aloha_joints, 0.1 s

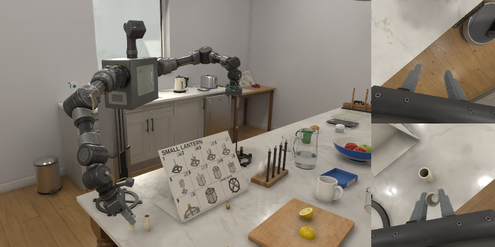R joints 66 77 -120 55 -10 41 -116, 420 -724 66, 44 27 -86, 53 -85 0, 24. L joints 109 39 -121 78 -75 18 -135, 590 401 271, 0 0 -100, -99 -13 0, 50. Torso joints 929. Base. Camera 903 -1518 683, -31 91 -27, 95 32 0
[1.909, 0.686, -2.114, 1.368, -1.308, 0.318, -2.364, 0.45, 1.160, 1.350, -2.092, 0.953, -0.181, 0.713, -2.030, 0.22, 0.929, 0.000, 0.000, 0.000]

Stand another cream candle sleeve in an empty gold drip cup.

[1.909, 0.687, -2.115, 1.368, -1.307, 0.319, -2.365, 0.45, 1.442, 1.451, -2.121, 1.155, -0.473, 0.594, -2.168, 0.00, 0.929, 0.000, 0.000, 0.000]
